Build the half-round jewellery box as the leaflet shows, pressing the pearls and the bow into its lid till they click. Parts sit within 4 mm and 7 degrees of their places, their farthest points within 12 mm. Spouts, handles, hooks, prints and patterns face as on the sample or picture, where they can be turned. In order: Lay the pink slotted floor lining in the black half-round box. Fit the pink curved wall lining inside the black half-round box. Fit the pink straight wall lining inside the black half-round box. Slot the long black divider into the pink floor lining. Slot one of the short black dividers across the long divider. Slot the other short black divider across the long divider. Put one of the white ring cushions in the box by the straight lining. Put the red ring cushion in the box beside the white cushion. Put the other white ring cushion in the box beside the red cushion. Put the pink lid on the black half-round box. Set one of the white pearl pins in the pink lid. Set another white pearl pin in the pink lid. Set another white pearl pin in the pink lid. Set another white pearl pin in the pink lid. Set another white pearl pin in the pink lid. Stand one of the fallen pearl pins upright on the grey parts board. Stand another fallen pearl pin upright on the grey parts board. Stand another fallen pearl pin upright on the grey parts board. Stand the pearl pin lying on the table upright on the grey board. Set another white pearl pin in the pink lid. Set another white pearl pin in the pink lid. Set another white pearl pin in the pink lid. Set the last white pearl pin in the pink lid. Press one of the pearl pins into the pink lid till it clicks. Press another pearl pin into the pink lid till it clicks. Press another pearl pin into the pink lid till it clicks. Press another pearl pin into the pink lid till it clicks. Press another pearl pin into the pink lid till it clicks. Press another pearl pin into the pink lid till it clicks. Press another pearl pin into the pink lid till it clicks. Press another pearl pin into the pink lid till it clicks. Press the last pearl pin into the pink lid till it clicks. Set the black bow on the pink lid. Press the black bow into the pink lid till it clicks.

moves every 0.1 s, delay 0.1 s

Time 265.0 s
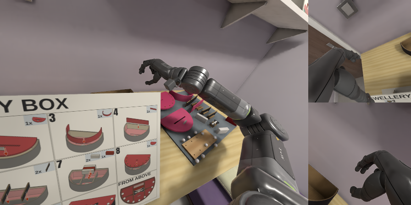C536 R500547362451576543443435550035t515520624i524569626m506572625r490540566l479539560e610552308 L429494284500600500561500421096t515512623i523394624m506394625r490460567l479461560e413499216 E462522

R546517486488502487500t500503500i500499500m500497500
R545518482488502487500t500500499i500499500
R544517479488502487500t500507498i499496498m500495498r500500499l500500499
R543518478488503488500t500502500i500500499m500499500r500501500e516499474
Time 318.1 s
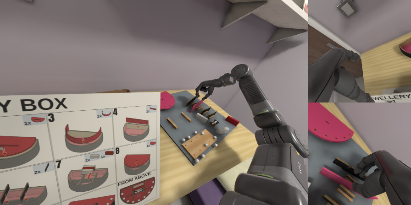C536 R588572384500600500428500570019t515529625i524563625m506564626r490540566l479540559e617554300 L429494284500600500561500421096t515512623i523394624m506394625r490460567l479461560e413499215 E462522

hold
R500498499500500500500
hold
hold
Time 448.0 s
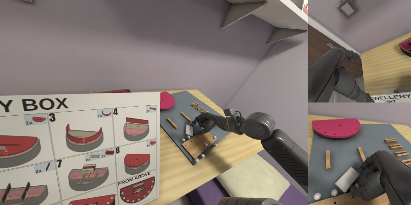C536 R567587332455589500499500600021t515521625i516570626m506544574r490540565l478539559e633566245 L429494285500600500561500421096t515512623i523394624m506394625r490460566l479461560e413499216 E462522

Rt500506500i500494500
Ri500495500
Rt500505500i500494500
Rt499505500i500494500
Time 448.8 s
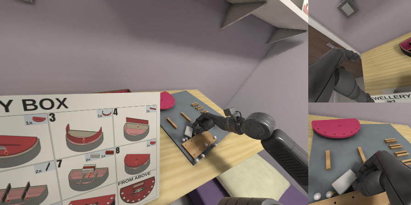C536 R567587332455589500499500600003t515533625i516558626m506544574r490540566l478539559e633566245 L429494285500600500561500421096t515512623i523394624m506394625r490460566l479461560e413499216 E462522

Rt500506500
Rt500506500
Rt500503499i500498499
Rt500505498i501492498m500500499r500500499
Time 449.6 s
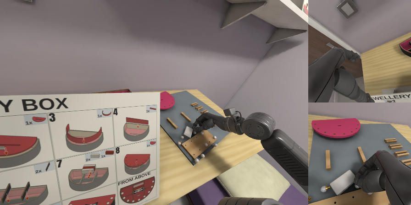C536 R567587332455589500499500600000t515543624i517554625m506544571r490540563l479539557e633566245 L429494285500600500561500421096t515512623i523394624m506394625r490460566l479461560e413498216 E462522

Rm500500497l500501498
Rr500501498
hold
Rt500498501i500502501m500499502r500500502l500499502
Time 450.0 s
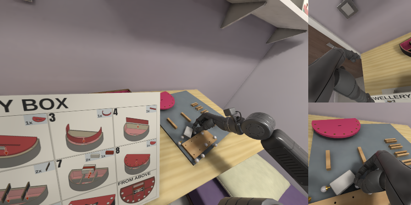C536 R567587332455589500499500600000t515542624i516554625m506544569r490540561l479540555e633566245 L429494285500600500561500421096t515512623i523394624m506394625r490460566l479461560e413499216 E462522

Rt500501501i500498501m500499506r500499506l500499505
hold
Rt500501500r500500502l500500502
R500496499t500496500i500502500r500500501l500500501
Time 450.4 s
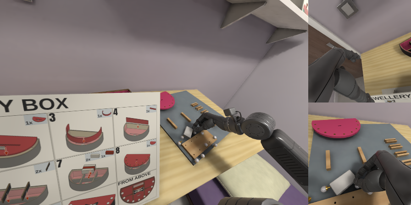C536 R567587332455589500499500600000t515541625i516554626m506543573r490540565l478539559e633566245 L429494285500600500561500421096t515512623i523394624m506394625r490460566l479461560e413498216 E462522

R500491499t500483501i499516501
R499484499t500470500i499531500
R499476499t500469499i499531499
R499470499500497499500e501495514
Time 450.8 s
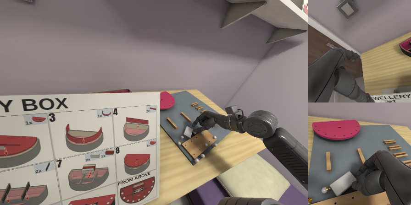C536 R567584332455589500499500600015t515526626i515568627m506543574r490540566l478539560e633565246 L429494285500600500561500421096t515512623i523394624m506394625r490460566l479461560e413498216 E462522

R499467499500493497500e501495520
R498473499501488495500
R497485499501484494500t500499500i500501500
R496494499501481493500
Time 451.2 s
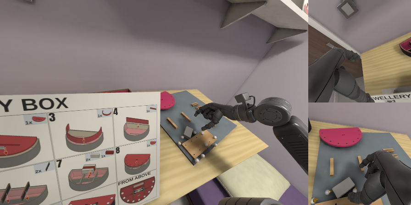C536 R567572332458591496490499600045t515505624i515588625m506543574r490540566l478539560e634563253 L429494285500600500561500421096t515512623i523394624m506394625r490460566l479461560e413498216 E462522

R496497499502481492500
R497497499503481492500
R497497499503482493500
R496497498503482494500e498500515
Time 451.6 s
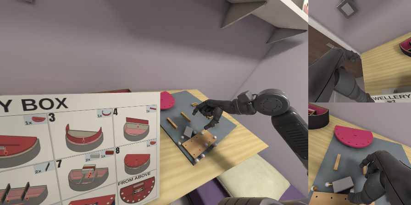C536 R566571332471595489464499593046t515505624i515588626m506543574r490540566l478539560e633561260 L429494285500600500561500421096t515512623i523394624m506394625r490460566l479461560e413498215 E462522

R496497498503481493500e498500516
R497497498504481493500e497500516
R497497498505482494500
R496497498505482495500
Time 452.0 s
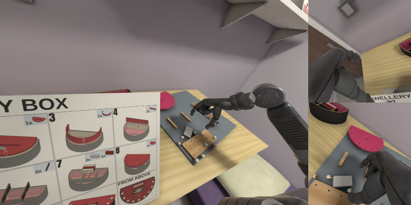C536 R565570331483598487441500581046t515505624i515588626m506543574r490540566l478539560e632560266 L429494285500600500561500421096t515512623i523394624m506394625r490460566l479461560e413498215 E462522

R496497497505481495500
R497497497506481495500
R497498497506482495500
R497498498507482495500
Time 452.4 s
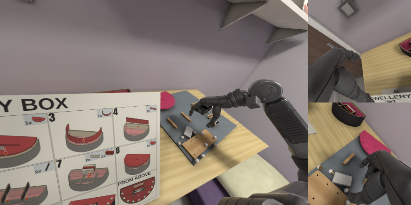C536 R564570331493599492422500562046t515505624i515588626m506543574r490540566l478539560e631560270 L429494285500600500561500421096t515512623i523394624m506394625r490460566l479461560e413498215 E462522

R497498497507482496500
R497498497507481497500e497504509
R498498497507481497500
R498498497507481497500
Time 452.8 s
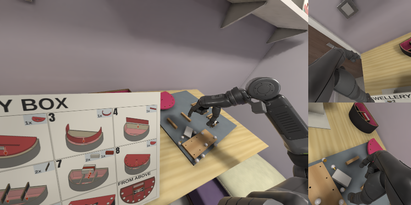C536 R564569331500600501408499540046t515505624i515588626m506543574r490540566l478539560e631560273 L429494285500600500561500421096t515512623i523394624m506394625r490460566l479461560e413498215 E462522

R498498497507482498500
R497499496507482499500
R498500496507481499500
R498500497508481499500
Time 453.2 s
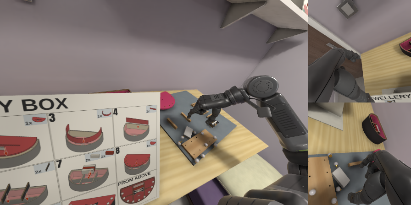C536 R563569330501599511401500514046t515505624i515588626m506543574r490540566l478539560e630561275 L429494285500600500561500421096t515512623i523394624m506394625r490460566l479461560e413498215 E462522

R498499498508481500500
R499499497507482501500
R499500497507482501500
R499501497508482501500e499506502
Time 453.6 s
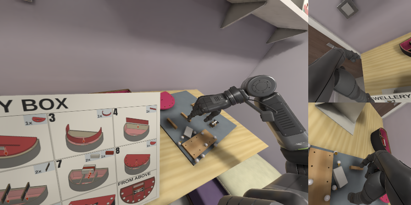C536 R562570330497598521401500487046t515505624i515588626m506543574r490540566l478539560e629561276 L429494285500600500561500421096t515512623i523394624m506394625r490460566l479461560e413498215 E462522

R499501497508481502500
R499500497507481503500
R499500497507482503500
R500500497507482503500
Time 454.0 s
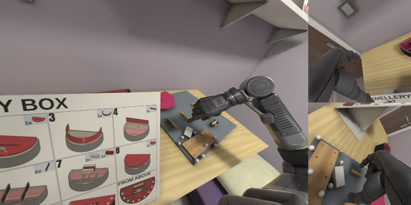C536 R561570329486594530409499459046t515505624i515588626m506543574r490540566l478539560e629563277 L429494285500600500561500421096t515512623i523394624m506394625r490460566l479461560e413498215 E462522

R500500498507482504500
R499500498506481504500
R499501498506481504500
R499501498506481505500
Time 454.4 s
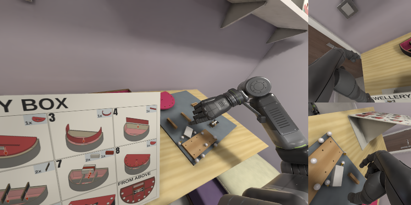C536 R560571329472590533423500436046t515505624i515588626m506543574r490540566l478539560e629563278 L429494285500600500561500421096t515512623i523394624m506394625r490460566l479461560e413498215 E462522

R500501499505482506500
R500501499505482506500e496502507
R500502499505482505500
R499510498504485504500
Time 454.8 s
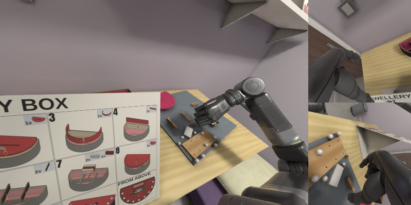C536 R560571329458585531439499421046t515505624i515588626m506543574r490540566l478539560e628564279 L429494285500600500561500421096t515512623i523394624m506394625r490460566l479461560e413498215 E462522

R500520499502490503500
R500524499501495502500
R500519499
R500511498
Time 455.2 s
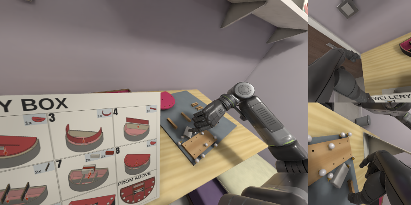C536 R560578329449582527453500412046t515505624i515588626m506543574r490540566l478539560e628565279 L429494285500600500561500421096t515512623i523394624m506394625r490460566l479461560e413498215 E462522

R500504498
hold
hold
R500499499
R500503499
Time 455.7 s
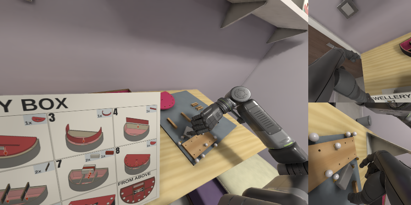C536 R559581329449582527453500412046t515505624i515588626m506543574r490540566l478539560e629565277 L429494285500600500561500421096t515512623i523394624m506394625r490460566l479461560e413498215 E462522

R500507498
R500510498
R500511498e500504497
R500510498e500505497
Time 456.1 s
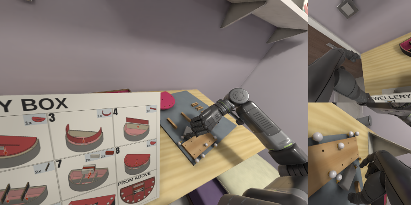C536 R560584328449582527453500412046t515505624i515588626m506543574r490540566l478539560e629565276 L429494285500600500561500421096t515512623i523394624m506394625r490460566l479461560e413498215 E462522

R500508498
R500506499
R499506499
R499503499
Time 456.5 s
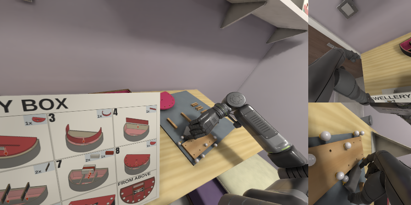C536 R560589328449582527453500412046t515505624i515588626m506543574r490540566l478539560e629567275 L429494285500600500561500421096t515512623i523394624m506394625r490460566l479461560e413498215 E462522

hold
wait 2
Rt500505500i500496500
R500499499
Rt500505500i500496500
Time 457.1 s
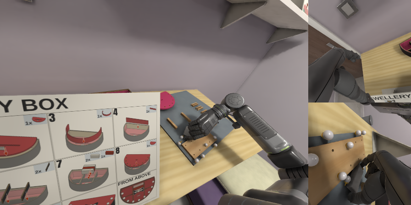C536 R559590328449582527453500412045t515506624i515587626m506543574r490540566l478539560e629567275 L429494285500600500561500421096t515512623i523394624m506394625r490460566l479461560e413498215 E462522

Rt500504500i500495500
Rt500501500i500499500
Rt500505500i500495500m500500498r500501498l501500499
Rm500500497r500500497l501500497
Rt501506500i501494500m500500497
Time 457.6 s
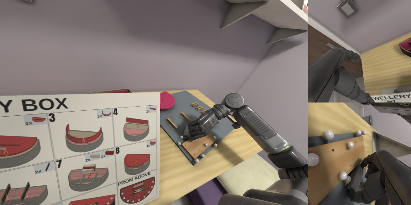C536 R559590328449582527453500412039t515510624i515584626m506543573r490540565l479539559e629567275 L429494285500600500561500421096t515512623i523394624m506394625r490460566l479461560e413498215 E462522

Rm500500497r500500497l500500497
Rt501506500m500500497r500500497l500500498
Rt500506500i500494500m500500497l500501498
R500498499m500500497r500501498l500501498
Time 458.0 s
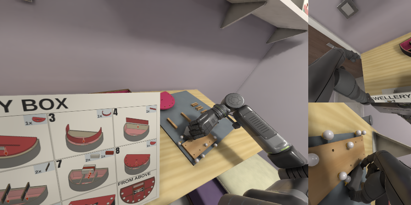C536 R559590328449582527453500412037t515511624i515583626m506543569r490540561l479539555e629567275 L429494285500600500561500421096t515512623i523394624m506394625r490460566l479461560e413498215 E462522

R500495499
R500490499
R500487499m500501499r499501499
R500485499t500506499i500494499
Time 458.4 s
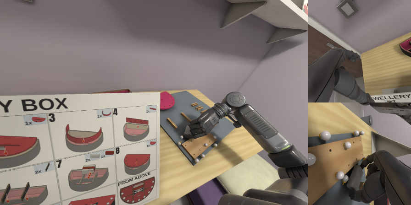C536 R559588329449582527453500412036t515512625i515582626m506543567r490541560l479540554e629567275 L429494285500600500561500421096t515512623i523394624m506394625r490460566l479461560e413498215 E462522

R500485500498503498500
R501486501497506495500
R502490503496510493500
R502495505494513491500
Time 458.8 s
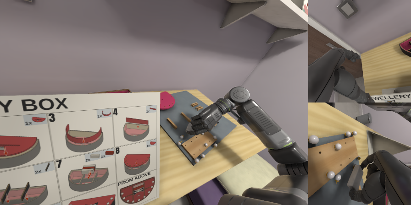C536 R560582329455585527448500415035t515513624i515580625m506544566r490541559l478540554e629565277 L429494285500600500561500421096t515512623i523394624m506394625r490460566l479461560e413498215 E462522

R503497506493515490500
R503498507492516490500
R503498506492516491500t501507500i501494500
R503498507491516491500
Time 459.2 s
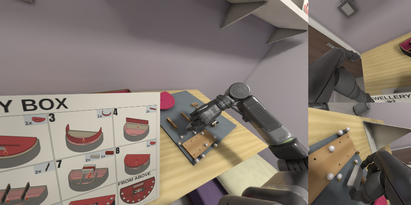C536 R562582332473593526431500428034t515513624i515580625m506544566r490541559l478540554e628562280 L429494285500600500561500421096t515512623i523394624m506394625r490460566l479461560e413498215 E462522

R503497507490516492500e497498510
R504497507490516492500e496496509
R504498507490516493500e497496509
R504498507489516493500
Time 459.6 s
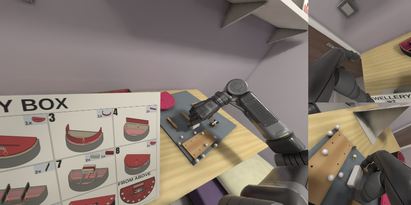C536 R564582335489598517416500445033t515515624i515580625m506544566r490541559l478540554e627560283 L429494285500600500561500421096t515512623i523394624m506394625r490460566l479461560e413498215 E462522

R504498507489516494500
R504498508489516495500
R504498508489516496500
R505498508488516496500
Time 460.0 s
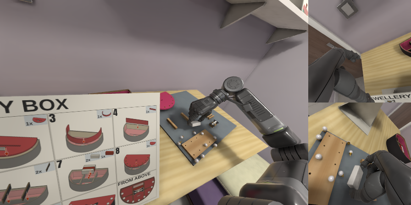C536 R566582338499600502406500466032t515515624i515579625m506544566r490541559l478540554e625558287 L429495285500600500561500421096t515512623i523394624m506394625r490460566l479461560e412499215 E462522

R505499508488516496500
R505499508488516497500
R505498508488516499500t500506500i500494500
R506498508487515499500
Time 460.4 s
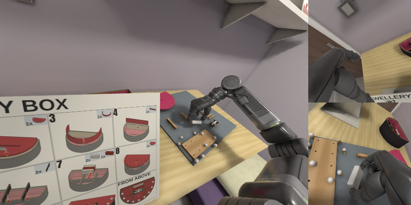C536 R568582341502599484401500488031t515515624i515579625m506544566r490541559l478540554e624557290 L429495285500600500561500421096t515512623i523394624m506394625r490460566l479461560e412499215 E462522

R506499508487515500500
R506499508487516500500
R506499507488516501500
R506499507488516502500
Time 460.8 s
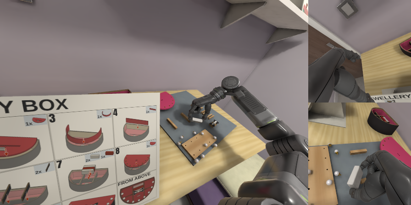C536 R571582344497594466401500510031t515516625i515579626m506544566r490541559l478540554e623555292 L429495285500600500561500421096t515512623i523394624m506394625r490460566l479461560e412499215 E462522

R507499507488516503500
R507499507488516503500
R507499507488516504500
R507500507489516505500
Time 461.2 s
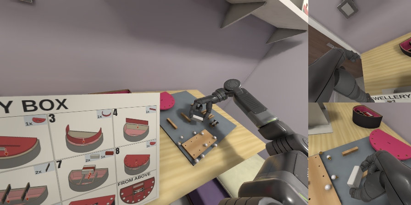C536 R573582347483586452405500533030t515516625i515578626m506544566r490541559l478540554e623555292 L429495285500600500561500421096t515512623i523394624m506394625r490460566l479461560e412499215 E462522

R508500507489516505500e502505498
R508499507489516506500
R507499507489515507500
R507500506490515507500
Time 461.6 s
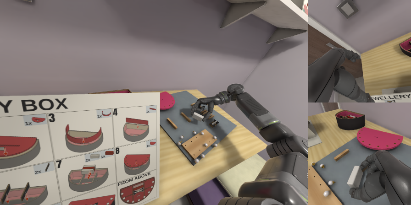C536 R575581350465576445415500553030t515516625i515578626m506544566r490541559l478540554e623556291 L429494285500600500561500421096t515512623i523394624m506394625r490460566l479461560e412499215 E462522

R506504504492513506500
R505507503494511505500
R503511501497506503500
R501512500
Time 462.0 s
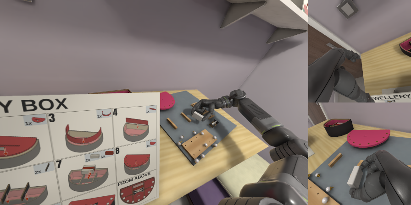C536 R577584353450566444426500567030t515516625i515578626m506544566r490541559l478540554e624557288 L429494285500600500561500421096t515512623i523394624m506394625r490460566l479461560e412499215 E462522

R500508499500500500500
hold
R500499498500500500500
hold
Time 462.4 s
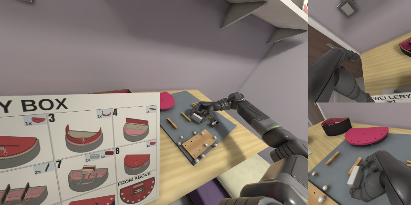C536 R577587353449566444426500567030t515516625i515578626m506544566r490541559l478540554e625557288 L429494285500600500561500421096t515512623i523394624m506394625r490460566l479461560e412499215 E462522

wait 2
R499500499
R499502499
R499504499
R500504499
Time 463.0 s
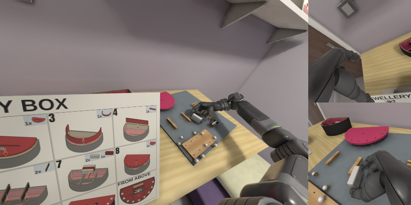C536 R577588353449565444426500567030t515516625i515578626m506544566r490541559l478540554e625557288 L429494285500600500561500421096t515512623i523394624m506394625r490460566l479461560e412499215 E462522

Rt499505499
hold
hold
Rt500502500i500497500
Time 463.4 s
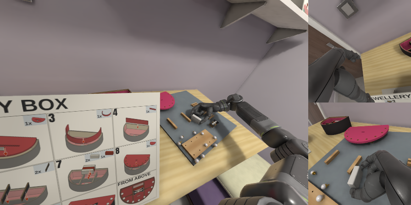C536 R577589353449565444426500567030t514516624i515578626m506544566r490541559l478540554e625557288 L429494285500600500561500421096t515512623i523394624m506394625r490460566l479461560e412499215 E462522

Rt501500500i500499500
Rt501499500i500501500
Rt501498500i500502500
Rt500498500i500503500
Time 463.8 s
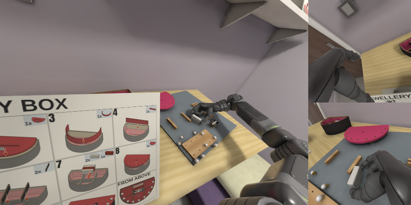C536 R577589353449566444426500567032t515515624i515580626m506544566r490541559l478540554e625557288 L429494285500600500561500421096t515512623i523394624m506394625r490460566l479461560e412499215 E462522

Rt500497500i500503500
Rt500492500i500507500m500500503r500500502l500500502
Rt500489500i500510500m500499505r500500503l500500503
Rm500500506r500500503
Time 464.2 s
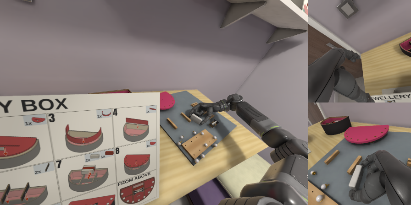C536 R577589353449566444426500567040t515509624i515585626m506544568r490541560l478540555e625557288 L429494285500600500561500421096t515512623i523394624m506394625r490460566l479461560e412499215 E462522

Rm500500505r500500502
Rr500500502l500500502
Rr500500502
Rr500500502
hold
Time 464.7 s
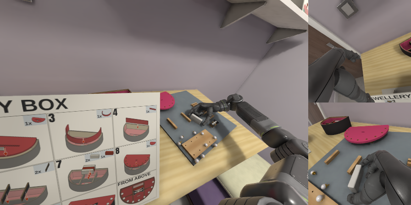C536 R577589353449566444426500567050t515502624i515591626m506544574r490541565l478540558e625557288 L429494285500600500561500421096t515512623i523394624m506394625r490460566l479461560e412499215 E462522

Rr500499501l501499501
hold
R499496498r500499501
R499492498
R500487499501500499500
R500483499503500498500
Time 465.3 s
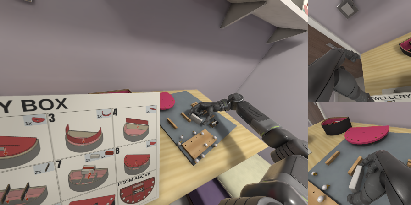C536 R577587353449566444426500567050t515502624i515591626m506544574r490540566l479539559e625557288 L429494285500600500561500421096t515512623i523394624m506394625r490460566l479461560e412499215 E462522

R499484498506500495500
R498488497509500492500
R498491497511500489500
R498493497513500487500
